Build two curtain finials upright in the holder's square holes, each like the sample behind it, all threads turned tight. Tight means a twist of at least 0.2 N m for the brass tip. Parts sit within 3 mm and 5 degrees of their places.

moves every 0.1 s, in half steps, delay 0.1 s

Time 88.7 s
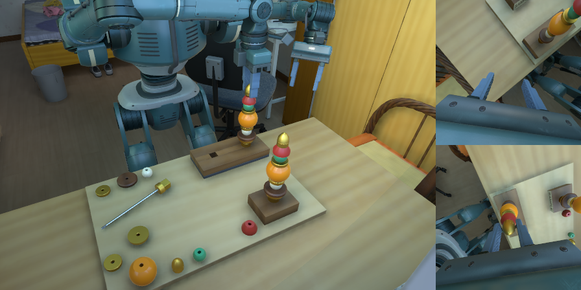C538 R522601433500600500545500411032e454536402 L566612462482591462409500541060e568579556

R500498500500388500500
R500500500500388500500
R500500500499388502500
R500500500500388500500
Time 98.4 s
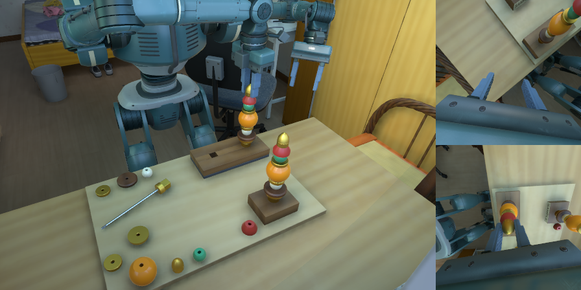C538 R522602433500600500552500414025e454538401 L566612462482591462409500541060e568579556

R500500500500614500500
R500500500500612500500e498468518
R500500500500612500500
R500500500498612499500
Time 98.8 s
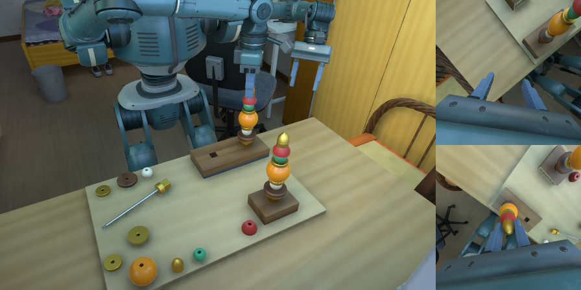C538 R522602433500600500471500404025e454533404 L566612462482591462409500541060e568578556

R500500500498612499500
R500500500500612500500
R500500500500614500500
R502500501500614500500
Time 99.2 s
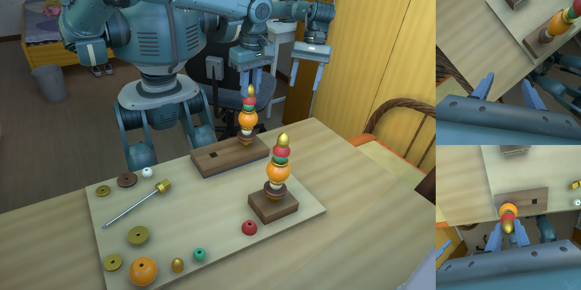C538 R522602433500600500410500456025e454527408 L566612462482591462409500541060e568578556

R502500501500612500500
R500500500500612500500
R500500500500598500510e499470535
R500500500500520500507
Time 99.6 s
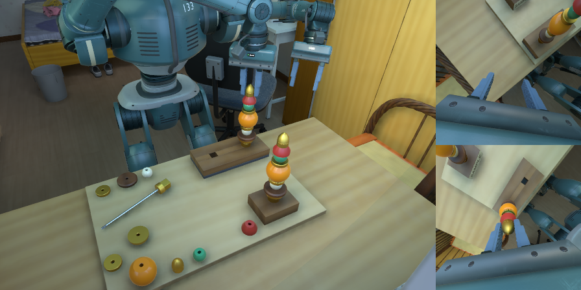C538 R522602433500600500407500537025e454521414 L566612462482591462409500541060e568578556

R500500500500436500500
R498500499500396500500
R498500499500388500500
R500500500500386500500
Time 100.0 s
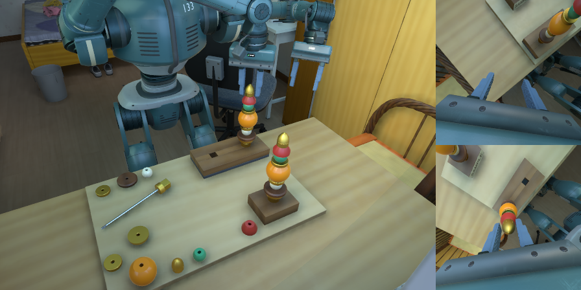C538 R522602433500600500401500515032e454522413 L566612462482591462409500541060e568578556

R501500498500388500500
R501500498498388499500
R500500500498388499500
R499500502500388500500
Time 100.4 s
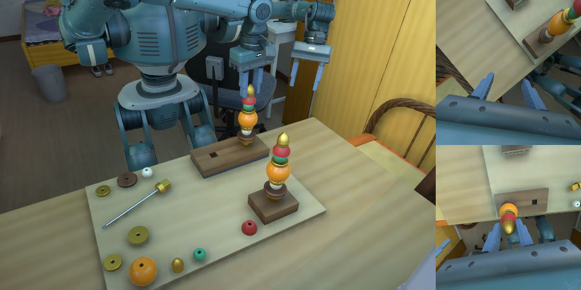C538 R522602433500600500422500437032e454529407 L566612462482591462409500541060e568578556

R500500500499388502500
R500500500499388502500
R500500500500388500500
R500500500500386500500
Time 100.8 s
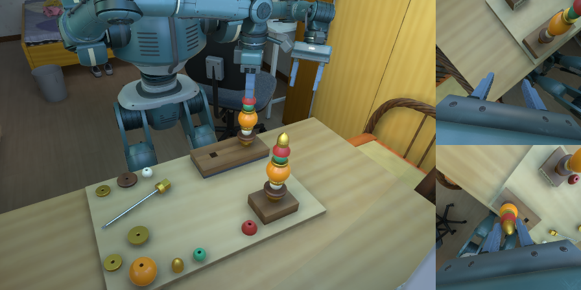C538 R522602433500600500494500400032e454535403 L566612462482591462409500541060e568578556

R500500500500386500500e501520491
R500500500502388501500
R500500500499388502500
R500500500500388500500
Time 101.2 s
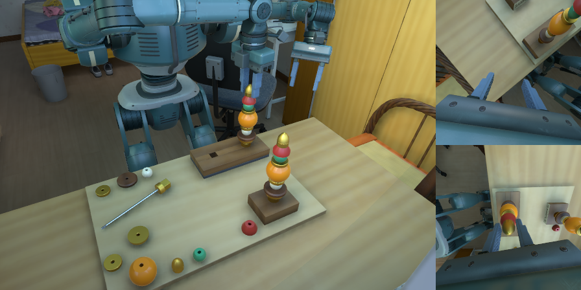C538 R522601433500600500570500429032e454540400 L566612462482591462409500541060e568579556

R500502500500388500500
R498502499500388500500
R500500500500386500500
R500500500499386502500
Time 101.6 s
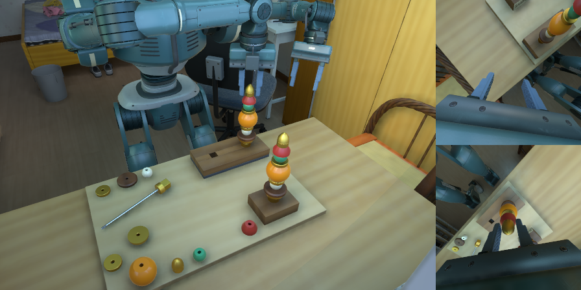C538 R522602433500600500600500503032e455545398 L566612462482591462409500541060e568579556

R502500501499388502500
R500500500500388500500
R500500500500388500500e501508498
R500500500500388500500
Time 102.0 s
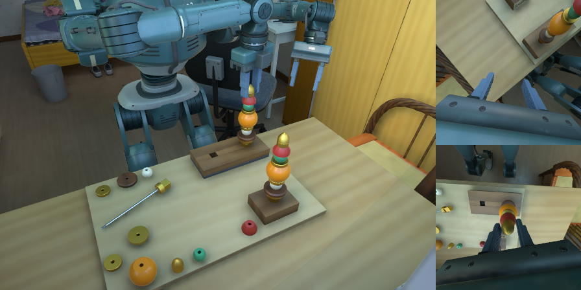C538 R522602433500600500565500576032e456549398 L566612462482591462409500541060e568579556

R500500500499388502500
R500500500499386502500
R500500500500394500500
R500500500500434500500
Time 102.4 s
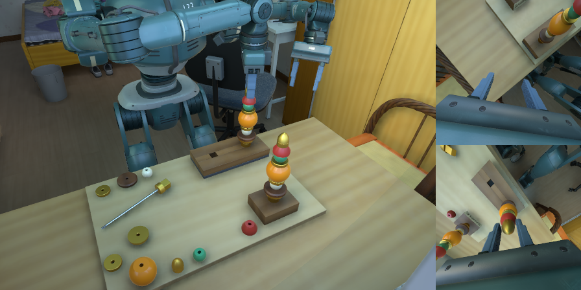C538 R522602433500600500488500599032e456552397 L566612462482591462409500541060e568579556

R500500500500476500500
R500500500500496500500
hold
R500500500500508500468
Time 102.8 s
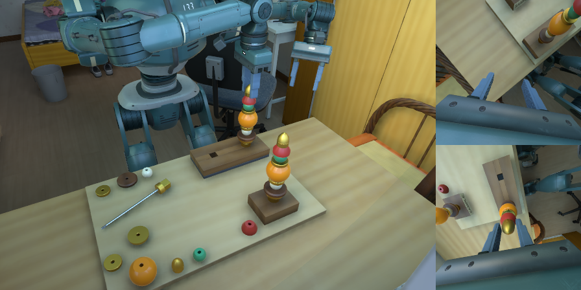C538 R522602433500600500459500591032e456553397 L566612462482591462409500541060e568579556

R500500500500546500500
R500500500500588500500
R500500500500608500500
R500500500500612500500
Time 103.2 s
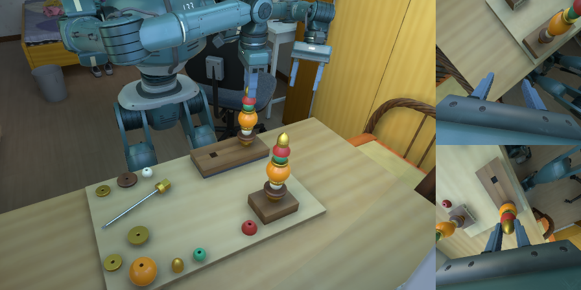C538 R522602433500600500490500600025e456552397 L566612462482591462409500541060e568579556

R500500500500614500500
R500500500500614500500
R500500500501612498500e496480502
R500500500501612498500
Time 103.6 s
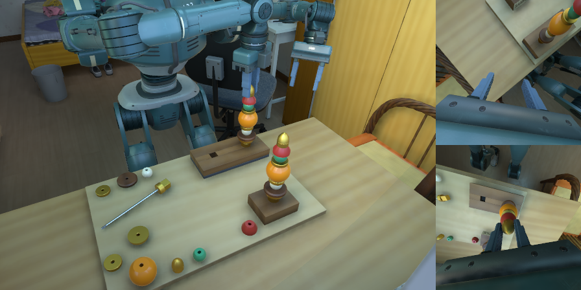C538 R522602433500600500567500574025e456549398 L566612462482591462409500541060e568579556

R500500500500612500500
R502500501500612500500
R502500501498614499500
R500500500498614499500
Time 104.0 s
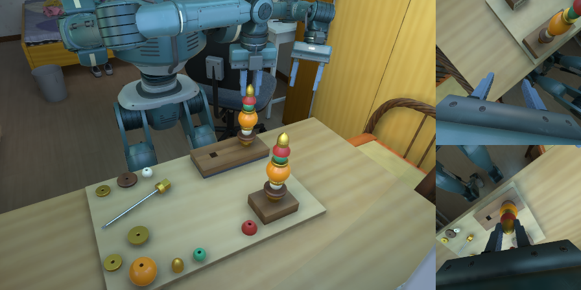C538 R522602433500600500600500501025e455545399 L566612462482591462409500541060e568579556

R500500500499612497500e496474507
R500500500501612498500
R500500500500612500500
R500500500500614500500
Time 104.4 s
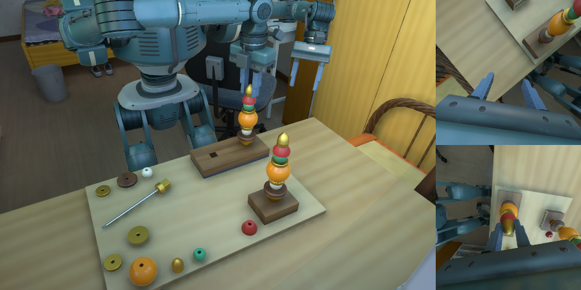C538 R522602433500600500568500427025e454540400 L566612462482591462409500541060e568578556

R500500500500614500500
R500500500500612500500
R502500501500612500500e498470518
R502500501500612500500
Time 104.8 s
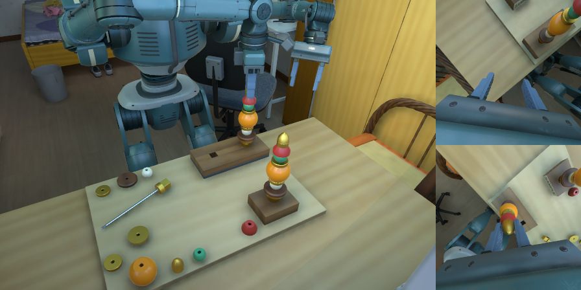C538 R522602433500600500492500400025e454535402 L566612462482591462409500541060e568578556

R500500500498612499500
R500500500498614499500
R500500500500614500500
R500500500500612500500
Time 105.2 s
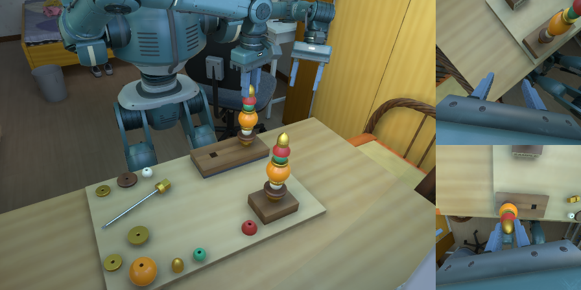C538 R522602433500600500421500439025e454529407 L566612462482591462409500541060e568578556

R500500500500612500500
R502500501500612500500e502466534
R502500501500612500500
R500500500500598500510
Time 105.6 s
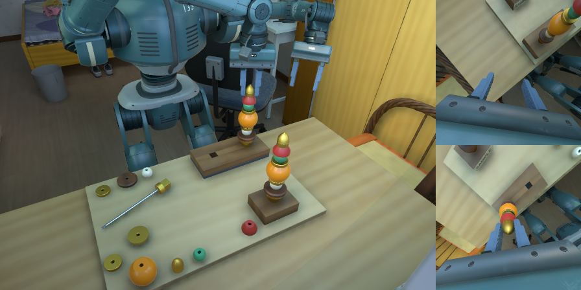C538 R522602433500600500401500517025e454523412 L566612462482591462409500541060e568578556

R500500500500520500507
R500500500498436499500
R498502499500396500500
R498500499500388500500
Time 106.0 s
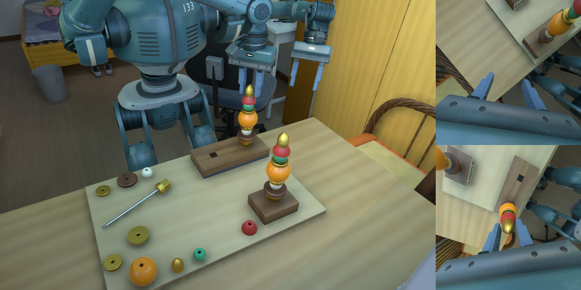C538 R522602433500600500406500534032e454521414 L566612462482591462409500541060e568578556

R501500498500388500500
R500500500500388500500
R500500500500388500500
R500500500500388500500
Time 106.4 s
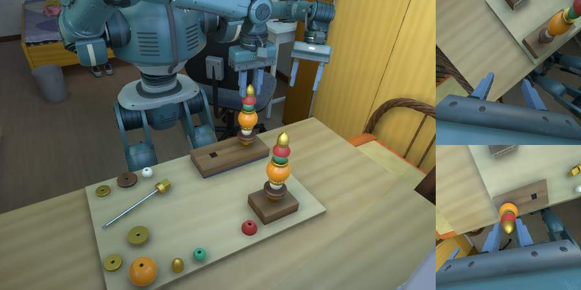C538 R522602433500600500411500454032e454528407 L566612462482591462409500541060e568578556

R500500500500388500500
R500500500500386500500
R500500500498386499500
R500500500498388499500
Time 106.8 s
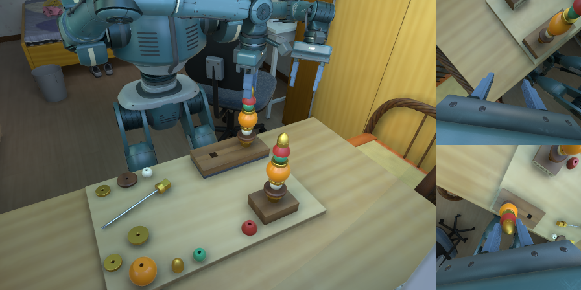C538 R522602433500600501474500403032e454534403 L566612462482591462409500541060e568578556

R500500500500388500500
R501500498499388502500e503520492
R501500498499388502500
R499500502500388500500
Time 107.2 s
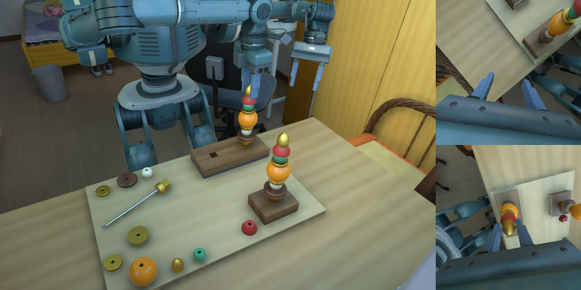C538 R522602433500600500554500416032e454540400 L566612462482591462409500541060e568578556

R500500500500388500500
R500500500500388500500
R500502500499386502500
R500500500499386502500
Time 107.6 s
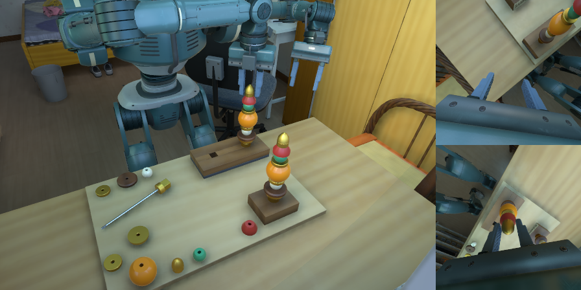C538 R522602433500600500598500482032e455544399 L566612462482591462409500541060e568578556

R500500500502388501500
R500500500502388501500
R500502500500388500500
R500500500498386499500
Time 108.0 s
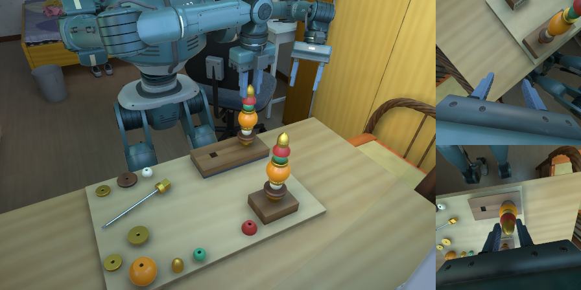C538 R522602433500600501579500561032e455549398 L566612462482591462409500541060e568578556

R500500500500386500500
R500500500499388502500e502504501
R500500500499388502500
R500500500500394500500 L500500500
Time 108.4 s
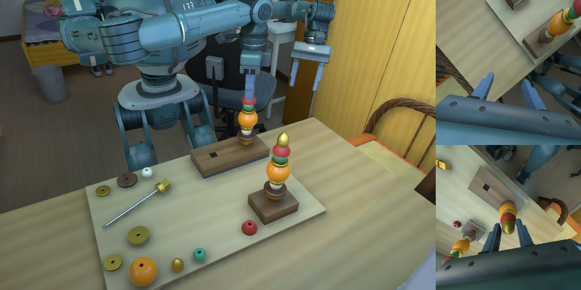C538 R522602433500600500508500600032e456552397 L566612462482591462409500541060e568578556

R500500500500434500500
R500500500500476500500
hold
hold
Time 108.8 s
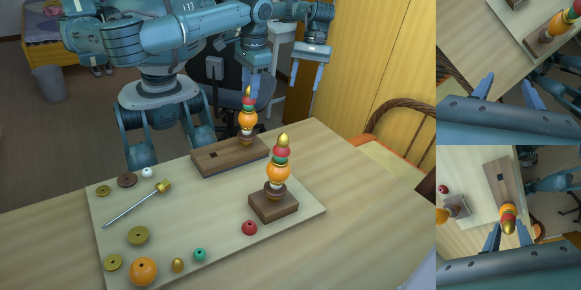C538 R522602433500600500459500591032e456553397 L566612462482591462409500541060e568579556

R500500500500546500468
R500500500500590500500
R500500500500610500500
R500500500500612500500
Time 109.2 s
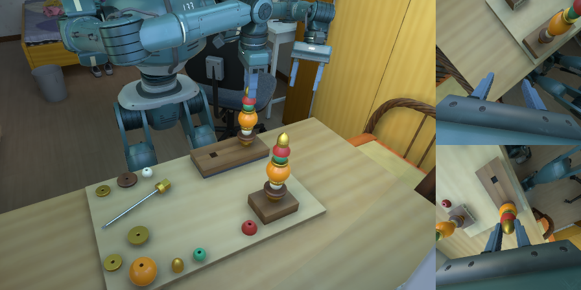C538 R522602433500600500490500599026e456552397 L566612462482591462409500541060e568579556

R500500500500610500500
R500500500500610500500
R500500500500612500500
R500500500501612498500
